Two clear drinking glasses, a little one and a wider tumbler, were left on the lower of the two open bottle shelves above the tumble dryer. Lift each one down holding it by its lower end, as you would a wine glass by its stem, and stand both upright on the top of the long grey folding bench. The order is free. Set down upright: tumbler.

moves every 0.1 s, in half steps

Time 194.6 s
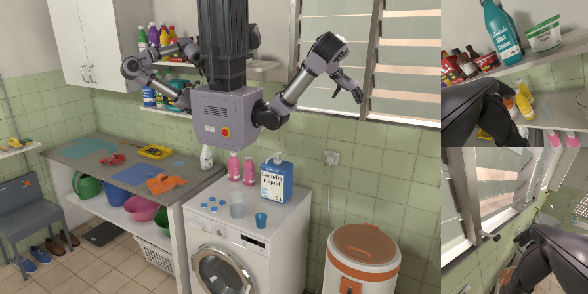C523 R652605638509593536592506461096t515488623i526605624m505606625r484606622l460602603e600536556 L486587695523596518491521403096t515512623i526395624m505394625r484394622l460398603e397557632

hold
B497499499
B491496495
B481492489
B472488483
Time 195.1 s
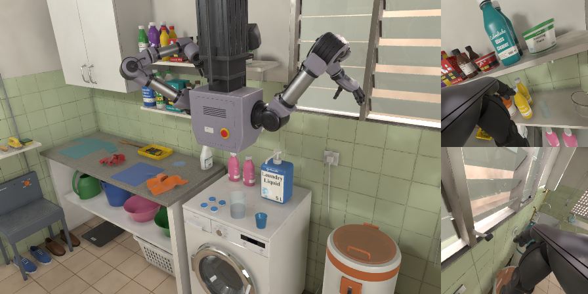C523 R652605629510593535591506459096t515488623i526605624m505606625r484606622l460602603e598536551 L487586690524596518489521403096t515512623i526395624m505394625r484394622l460398603e397557630

B462485478
B454482474
B447479470
B442477467
B438475464
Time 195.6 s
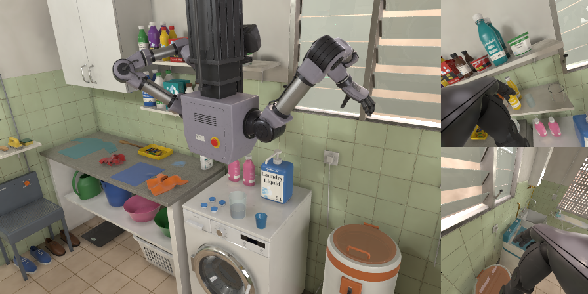C523 R646605586513593534586506450096t515488623i526605624m505606625r484606622l460602603e585536517 L488587665525596515479521405096t515512623i526395624m505394625r484394622l460398603e393557615

B436475463
B435475463
B434475462
B436475463
B441477466
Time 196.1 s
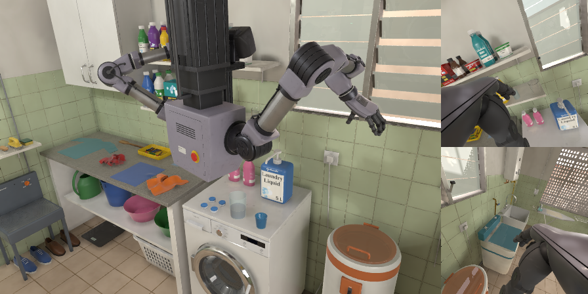C523 R631605532518593532579506439096t515488623i526605624m505606625r484606622l460602603e562537471 L485587631527596511466521408096t515512623i526395624m505394625r484394622l460398603e384557595

B446479469
B452481472
B457483476
B466486481
B475490486
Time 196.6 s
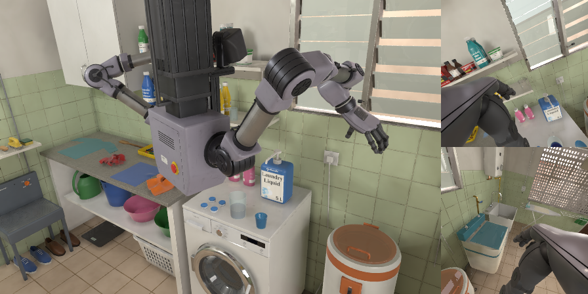C523 R617605498521593530573506432096t515488623i526605624m505606625r484606622l460602603e541537441 L481587610528596509458521412096t515512623i526395624m505394625r484394622l460398603e377557582

B486494491
hold
hold
hold
hold
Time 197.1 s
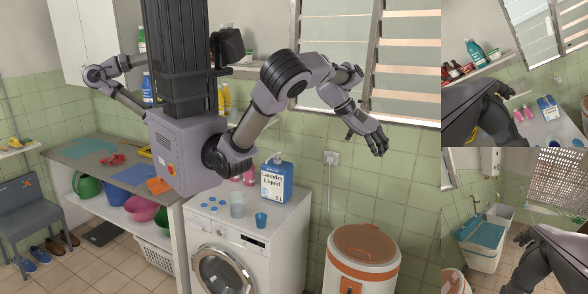C523 R616605495521593530572506431096t515488623i526605624m505606625r484606622l460602603e538536437 L481587608528596509457521412096t515512623i526395624m505394625r484394622l460398603e375557580

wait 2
Lr500502501
Lr502525500l502510504
Lr505555484l508539504
Lr504559458l512561482
Lr502538446l510551455
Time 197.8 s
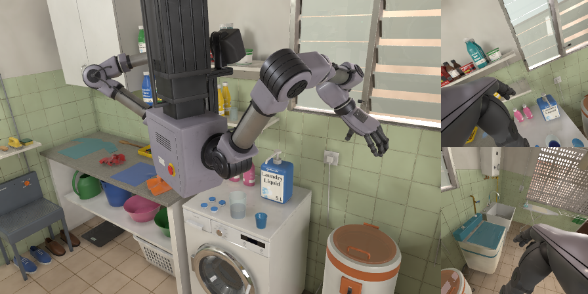C523 R616605494521593530572506431096t515488623i526605624m505606625r484606622l460602603e538536437 L481587608528596509457521412096t515512623i526395624m505394625r488448605l469439606e375557580

Lr500513465l504523457
hold
Lr500500495l500500494
Ll500500496
Rr500498500
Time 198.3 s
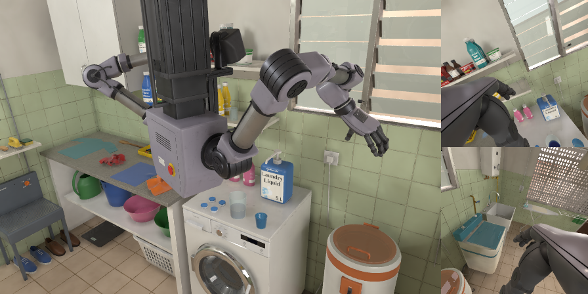C523 R616605494521593530572506431096t515488623i526605624m505606625r484606622l460602603e538536437 L481587608528596509457521412096t515512623i526395624m505394625r489460567l473463562e375557580

Rr502475500l502490504
Rr505445484l508461504 Ll500500499
Rr504441458l512439482
Rr502462446l510449455
Rr500489464l504477457
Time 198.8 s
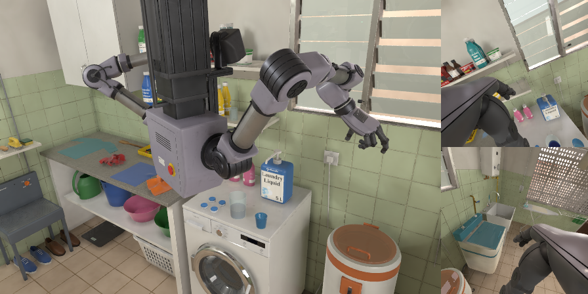C523 R616605494521593530572506431096t515488623i526605624m505606625r489541583l473540586e538536437 L481587608528596509457521412096t515512623i526395624m505394625r489460566l473462559e375557580

Rr500499484
Rr500500495l500500494
R499502503503500501500t500502501i500498501m500498500l500500496 L504500500498500497500
R498512508512504504500t500505501i500495501m500495500r500500499 L522496500488500489500
R495524515523510509500t500504501m500495500 L542492502474500478500
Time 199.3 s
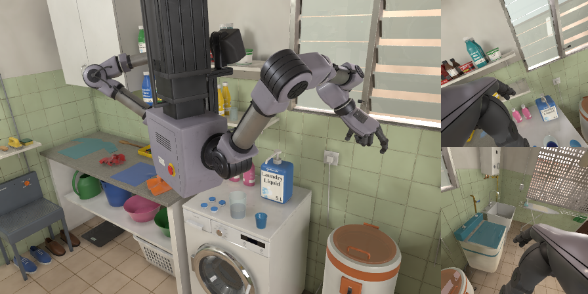C523 R616606495520592533572509431096t515490624i526603625m505604625r489540566l473538560e539537436 L483586607531595505458519412096t515512623i526395624m505394625r489460566l473462559e376557582

R493534523534514516500t500504501i500495500m500495500l500500499 L559486503460500466500
R492540529542518521500t500505500i500496500m500495500 L571484504448498459500
R492538531544520524500t500503501i500499500m500499500 L574484508441494459500
R489536531544522524500t500513501i500495501m500495500r500500499l500500499 L570482510439492460500
R489532531544524524500t500501500i500499500m500498500r500499500l500499500 L563482514439492463500
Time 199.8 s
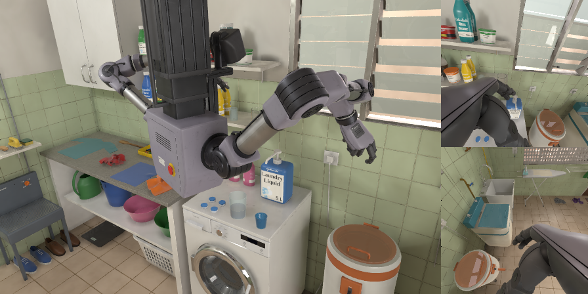C523 R613614504513578561554546430085t515497625i525597626m505598625r489540566l473538559e547547429 L502581607561572467462489408096t515512623i526395624m505394625r489460566l473462559e383560608

R487532532543524527500t500505500i500497500m500496500r500500499l500500499 L560484516437492464500
R490526533543524527500t500514500i499492500m500491500r500500497l500500498 L558484520435492465500
R490522530542524528500t500497499i500501500m500501500r500500501l500500501 L554486522435490468500
R490520530542524528500m500503500l500500501 L549486528434490471500
R490518530540524529500r500500502 L545486530435490472500
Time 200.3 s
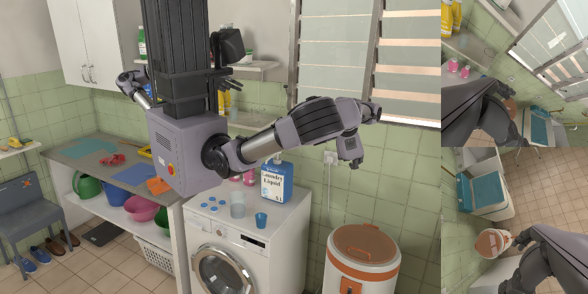C523 R610620513514552584524581446078t515502625i525595626m505595625r489540566l473537559e554561421 L517575612579522443460448424096t515512623i526395624m505394625r489460566l473462559e393576631

R491514527540522529500 L541488535435492472500
R493510526540524529500 L538490537434492471500
R496506527538524530500 L535492540434492471500
R497504525539524532500 L531492542432492472500
R500502522539522532500 L527494547432494472500
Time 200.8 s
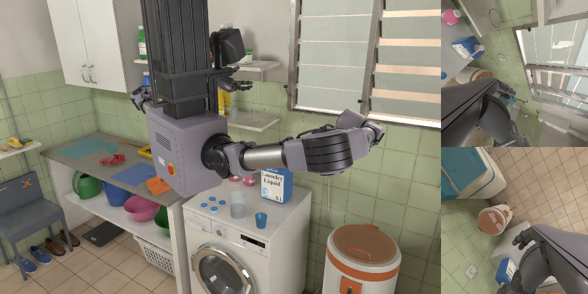C523 R609622521523524594490597477084t515497624i525596626m505596625r489540566l473538559e559577414 L527570622581468452447424462096t515512623i526395624m505394625r489460566l473462559e402599644

R500498522539522532500 L522496550432494472500
R503496519538522533500 L518496548435496472500e529582512
R505494518539524535500 L514500552433496469500e527578504
R505492516538524533500 L508502554435496468500e529582501
R507490515539524532500 L505504556434498466500
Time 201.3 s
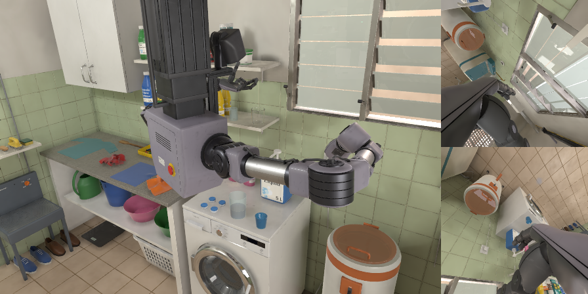C523 R611620526540501592460590517084t515497624i525596626m505596625r489540566l473538559e560595410 L531568637568428488428431506096t515512623i526395624m505394625r489460566l473462559e411623647

R510488512539522532500 L502506556435500465500
R513488509540522534500 L498510556435500465500
R515486505538522533500 L494512554437502464500
R515486505539522532500 L489514557438502461500
R517486501539520532500 L487518554439502460500
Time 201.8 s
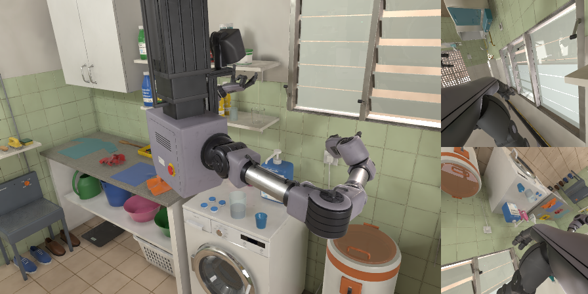C523 R615615527560485578444563555084t515497624i525596626m505596625r489540566l473538559e560614409 L529570654542416535412471537096t515512623i526395624m505394625r489460566l473462559e423648642

R518488498538520533500 L486520552442502461500e539566473
R517490496532518527500 L486520545451504464500e520534480
R517492496527514523500 L488518536459504469500
R516492495527514523500 L486520535462504470500
R520490490530516526500 L484526538456504464500
